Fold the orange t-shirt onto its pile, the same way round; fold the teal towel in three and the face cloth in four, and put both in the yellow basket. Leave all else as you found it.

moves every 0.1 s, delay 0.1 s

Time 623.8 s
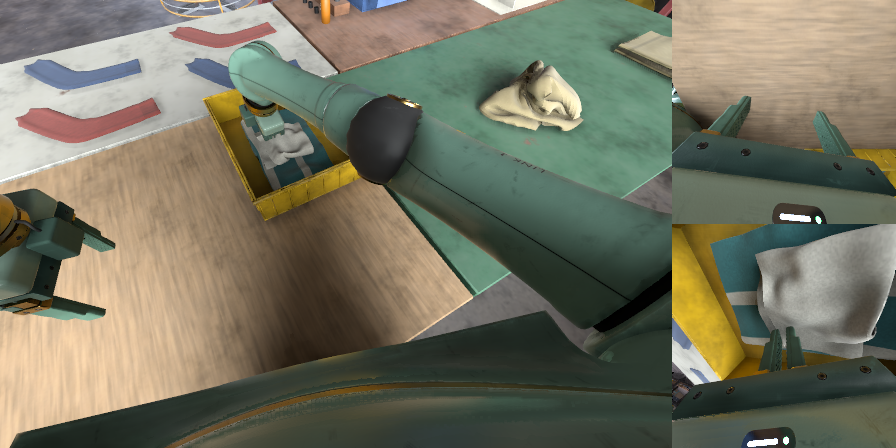C560 R460615376481592535546540420008e520555304 L421590275500600500472500596088e366542228

R508474492498500499500e526505514
R512472489496500498500
R514472487495500498500
R514476486495500498500
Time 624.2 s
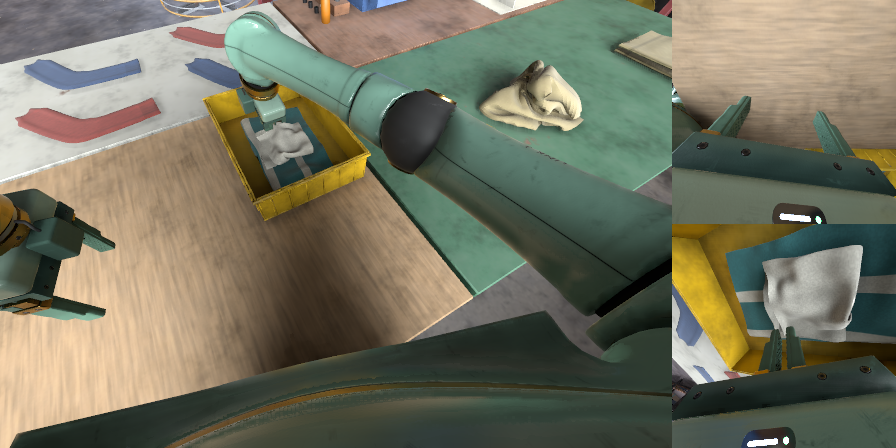C560 R464604372483593531546536419008e530557310 L421590275500600500472500596088e366542228

R512482488496500498500
R507490492
hold
R500499499499500499500
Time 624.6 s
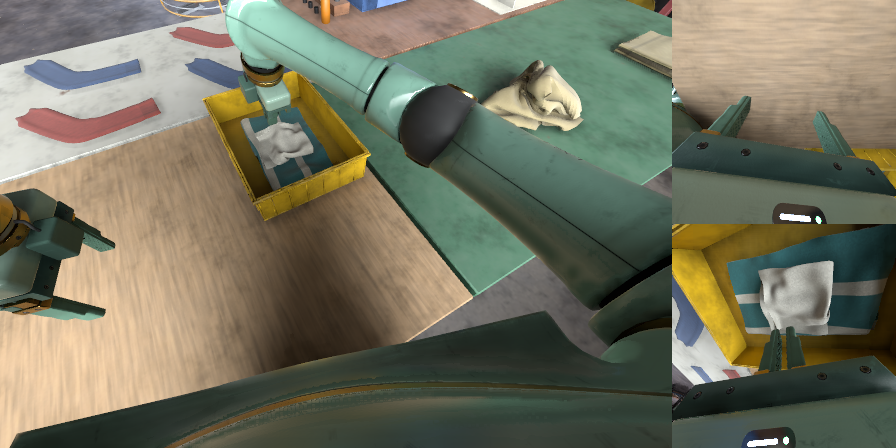C560 R467599369484595528547532418008e534557311 L421590275500600500472500596088e366542228

hold
hold
R501503499499500500500
R502506499
